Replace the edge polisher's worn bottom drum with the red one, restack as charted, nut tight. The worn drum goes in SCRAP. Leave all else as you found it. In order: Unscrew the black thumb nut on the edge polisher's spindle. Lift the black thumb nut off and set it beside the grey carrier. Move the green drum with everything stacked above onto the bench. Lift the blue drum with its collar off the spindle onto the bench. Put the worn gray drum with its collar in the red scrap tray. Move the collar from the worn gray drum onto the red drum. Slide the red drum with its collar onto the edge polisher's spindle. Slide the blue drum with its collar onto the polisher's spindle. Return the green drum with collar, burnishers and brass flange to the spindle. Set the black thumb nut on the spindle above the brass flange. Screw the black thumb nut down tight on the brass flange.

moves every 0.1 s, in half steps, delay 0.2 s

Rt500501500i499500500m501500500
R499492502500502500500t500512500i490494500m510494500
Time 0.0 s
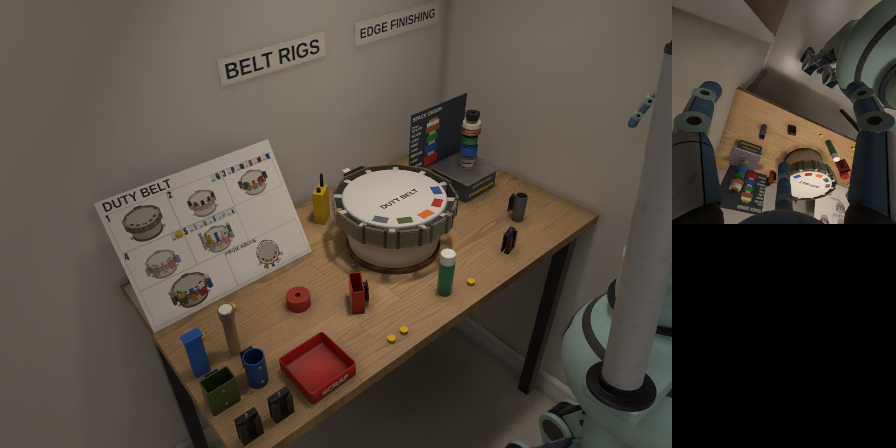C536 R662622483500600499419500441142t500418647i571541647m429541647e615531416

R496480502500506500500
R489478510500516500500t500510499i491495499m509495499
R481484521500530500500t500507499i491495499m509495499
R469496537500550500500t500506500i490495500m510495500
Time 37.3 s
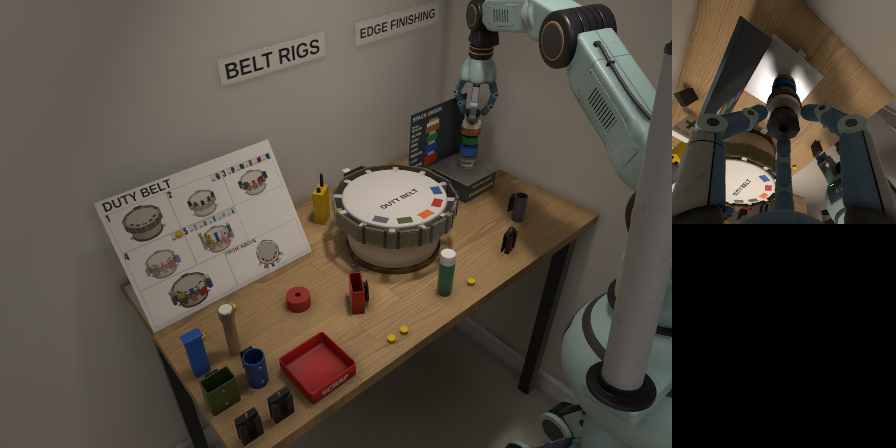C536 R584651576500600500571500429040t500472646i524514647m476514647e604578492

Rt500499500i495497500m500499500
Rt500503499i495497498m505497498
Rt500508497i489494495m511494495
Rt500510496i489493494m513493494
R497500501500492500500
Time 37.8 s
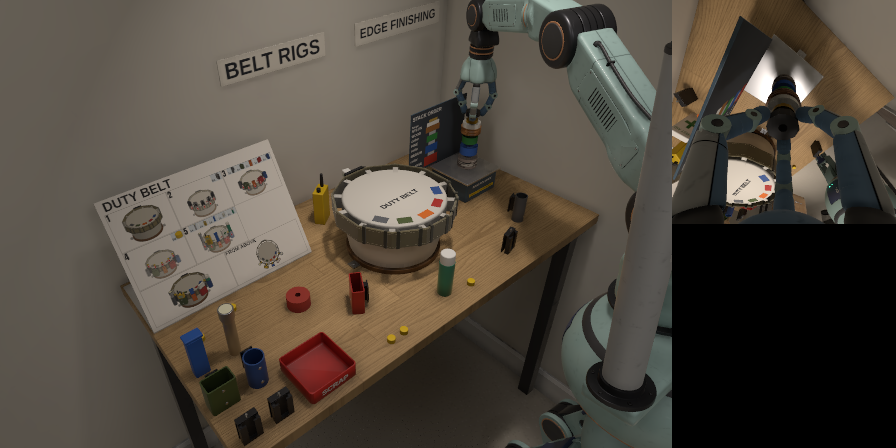C536 R584651576500600500571500429033t500475646i520512647m479512647e604578492

R498500499500456500500
R500498500500416500500t500508497
R500498500500400500500i489493494
R500498500500394500500i488493494
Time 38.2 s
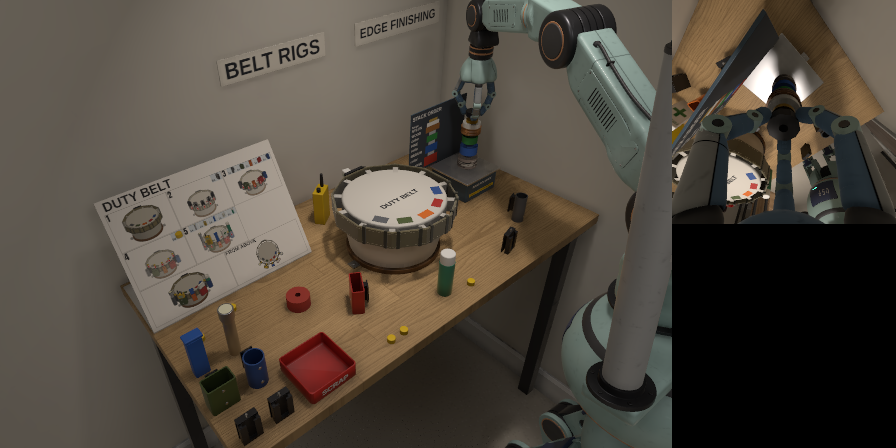C536 R584651576500600500589500455032t500475646i520512647m479512646e604579492

R498498499500396500500t500510496i486492493m514492493
R498498499500396500500t500511496i485491493m516491493
R498498499500396500500t500512496i484490492m516490492
R500498500502396501500
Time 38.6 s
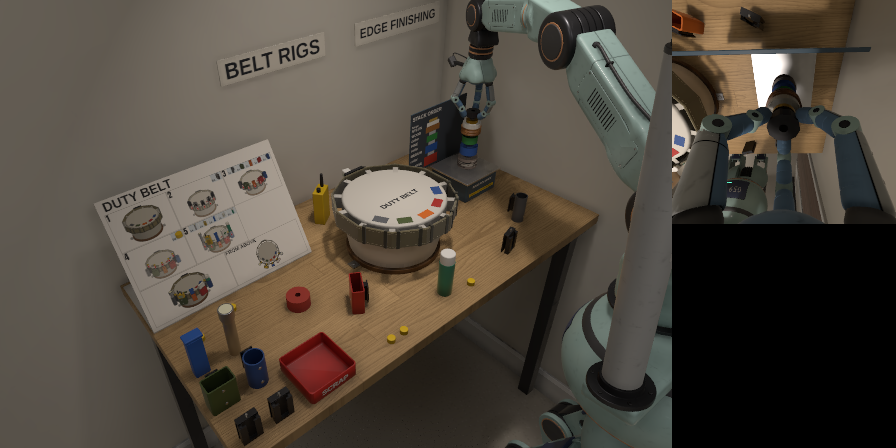C536 R584651576500600499591500542032t500476646i520512646m479512646e604579493

R500498500502394501500
R501498498501394498500
R501498498501396498500
R501498498500394500500
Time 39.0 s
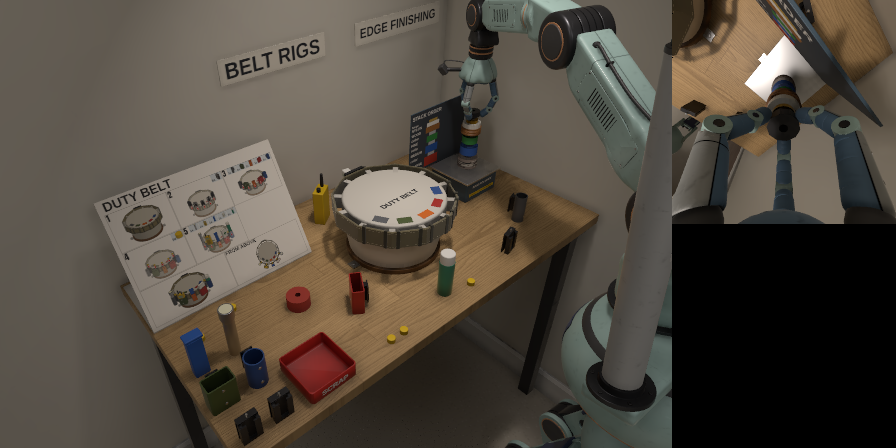C536 R584651576500600500543500590032t500476646i520512646m479512646e604579492

R501498498500394500500
R501498498500396500500
R501498498500396500500
R500498500502398501500
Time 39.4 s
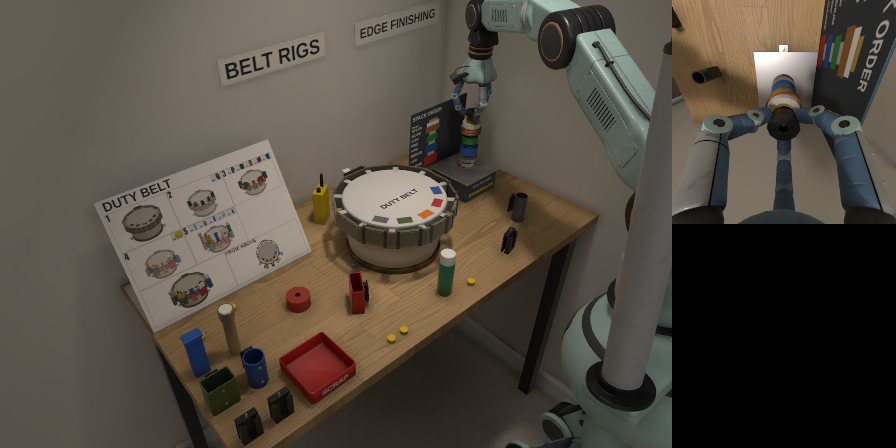C536 R584651576500600500465500594032t500476646i520512646m479512646e604579492

R500498500502394501500
R501496498501396498500
R500498500501394498500
R500498500500396500500
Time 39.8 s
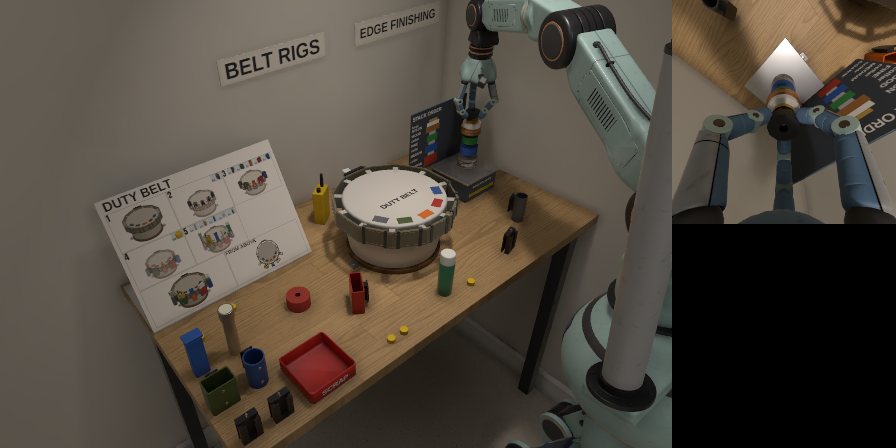C536 R584650576500600500409500541032t500476646i520512646m479512646e604579492

R502496501502394501500
R502496501502396501500
R500496500500396500500
R500496500500394500500
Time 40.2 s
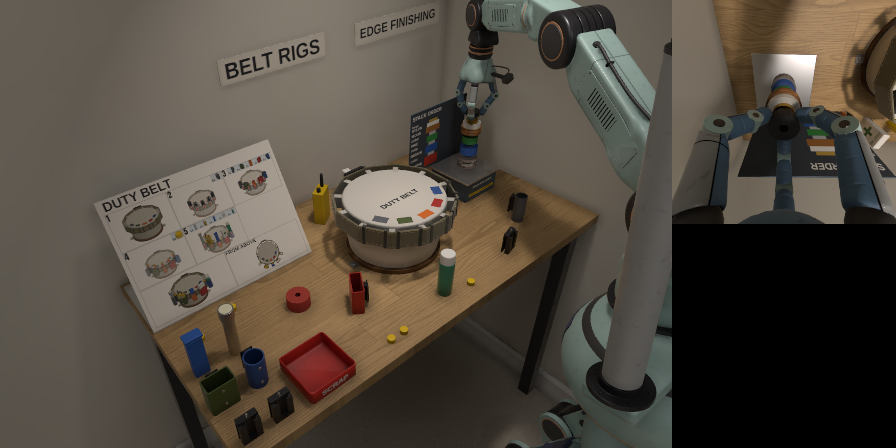C536 R584650576500600500411500455032t500476646i520512646m479512646e604578492

R500496500502394501500
R500498500502404501500
R500502500501440498500
R500502500500478500500
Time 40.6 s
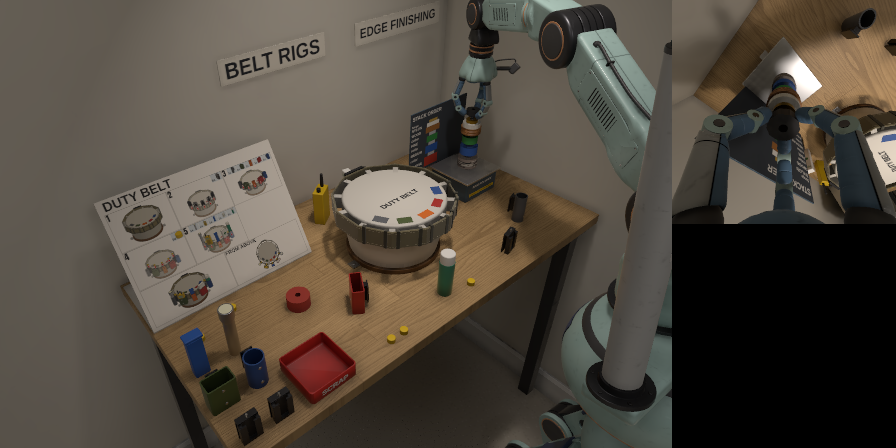C536 R584650576500600500463500407032t500476646i520512646m480512646e604578492

R500500500500496500500t500510496i486492494m513492494
Rt500508497i489493495m511494496
R500498500
R500486500
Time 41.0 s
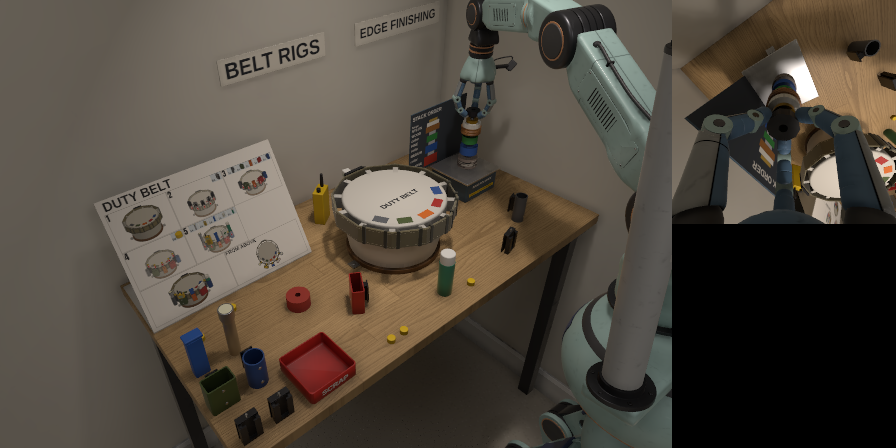C536 R584650576500600500468500405032t500475646i520512647m480512646e604579492

R501472498500502500500i488494495m511493495
R504464493500508500500
R510466487500514500500
R521484475500526500500
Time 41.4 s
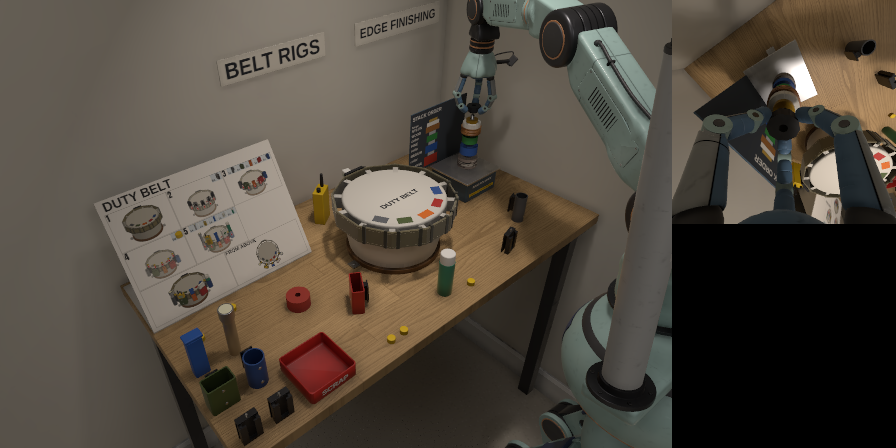C536 R585645576500600500465500406032t500475646i520512647m479513647e604577491

R530508464500540500500
R540530452500556500500
R549546440497570501500t500509496i488493494m512492494
R553554434497574501500t500510496i486492494m513491494
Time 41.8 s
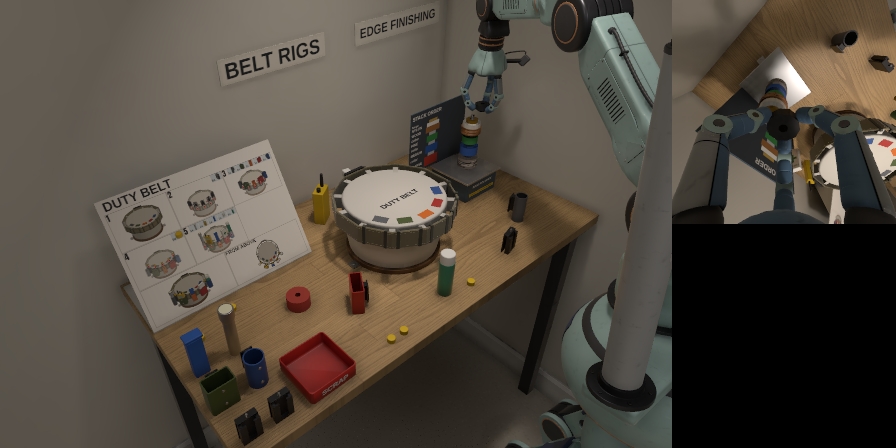C536 R591646568500600501439501420032t500475646i520512647m479512647e607566485

R553554434500574500500t500512495i485492493m515491493
R554556432500576500500i484491492m516490492
R554556432498576499500
R554556435498576499500
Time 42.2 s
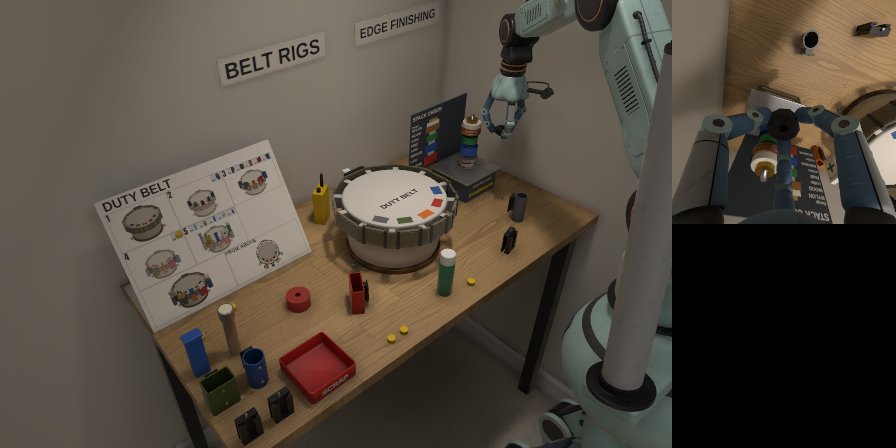C536 R604660551499600501404500473032t500475646i520512646m480512646e612556476

R554556435498576499500
R554556435498574499500
R554556432500576500500
R552560435500572500500
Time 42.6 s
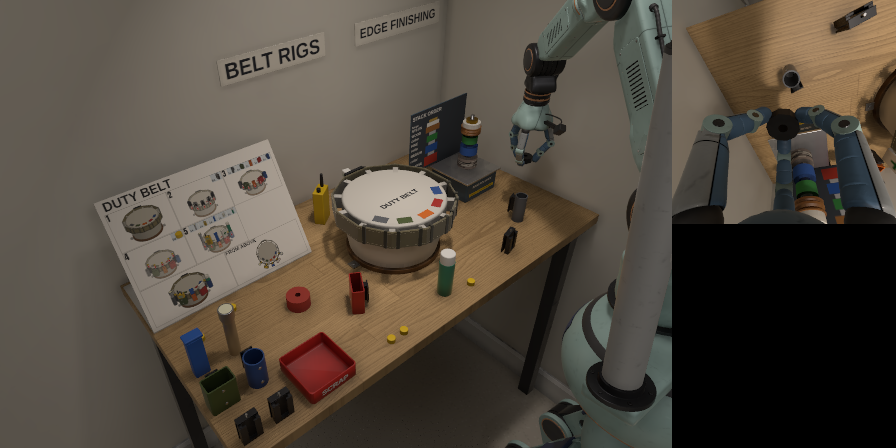C536 R616673537500600501405500531032t500475646i520511646m480512646e616552473

R550568439498568499500
R541580450498558499500
R532588461500546500500
R520588474500530500500
